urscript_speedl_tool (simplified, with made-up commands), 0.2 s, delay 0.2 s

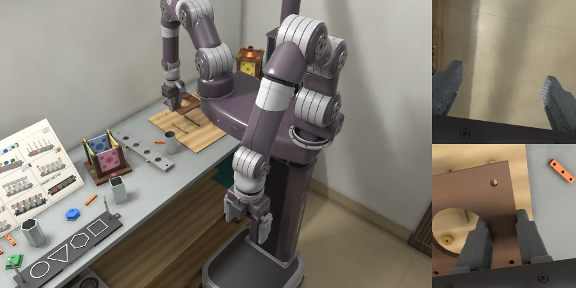R -195 969 1399, 0 100 1, -72 0 -70, 31. L 70 775 586, 0 100 0, 75 0 -66, 94. Base. Camera 1108, -1 65 76, 100 1 0

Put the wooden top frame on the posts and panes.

right: speedl(in_tool([0.035, 0.220, -0.066, 0.01, -0.02, 0.14]), a=5)
right: rq_move(255)
left: speedl(in_tool([0.002, 0.000, -0.001, 0.00, 0.00, 0.00]), a=5)
left: rq_move(0)
set_base([0.000, 0.000, 0.00])
